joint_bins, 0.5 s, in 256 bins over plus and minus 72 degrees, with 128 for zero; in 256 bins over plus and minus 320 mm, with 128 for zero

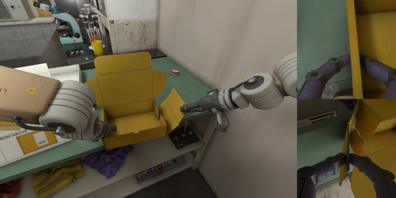R joints 87 64 -70 129 -62 -14 59, 457 -233 115, 58 43 -70, -15 89 42, 0, tips 0 -7 145, 0 7 146. L joints 118 -1 -119 105 -65 -17 -75, 479 87 42, 57 1 -82, 2 -100 0, 4, tips 0 22 145, 0 1 146. Torso joints 382. Base. Head -12 38. Camera 119 -20 463, 77 -16 -62, -21 -98 0

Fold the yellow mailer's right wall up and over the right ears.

169 83 97 131 102 118 154 0 128 128 128 128 128 128 129 128 128 128 128 129 129 0 128 128 128 128 128 128 128 128 128 128 128 128
